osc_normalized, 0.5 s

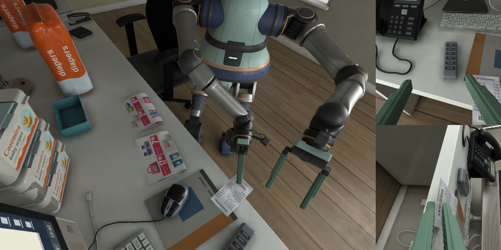R 621 76 1, 94 2 -35, 35 -15 93, 11. L 703 164 142, 72 -32 -61, -41 -91 -1, 80. Camera 944 -69 645, -63 -8 -77, -18 98 4

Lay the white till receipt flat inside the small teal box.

[-0.002, 0.002, 0.072, 0.000, 0.000, 0.000, 0.86, 0.000, 0.000, 0.000, 0.000, 0.000, 0.000, -1.00]
